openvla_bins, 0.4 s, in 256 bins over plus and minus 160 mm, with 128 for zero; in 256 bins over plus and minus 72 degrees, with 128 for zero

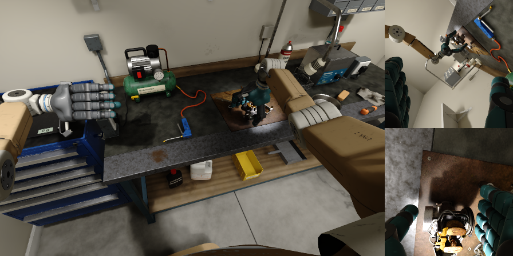R 282 -87 910, -9 54 84, -42 -78 46, 112, tips 0 -72 181, 43 66 184, 14 66 184, -14 66 184, -43 66 184. L -293 -90 649, 96 -4 28, -28 -6 96, 156, tips 0 96 181, 43 -93 184, 14 -93 184, -14 -93 184, -43 -93 184. Camera 698, 0 -65 -76

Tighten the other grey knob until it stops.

128 123 123 128 128 128 185 128 131 128 128 128 128 128 127 129 128 126 129 128 128 128 128 128 128 128 128 128 255 128 128 128 128 128 128 128 128 128 128 128 128 128 128 128
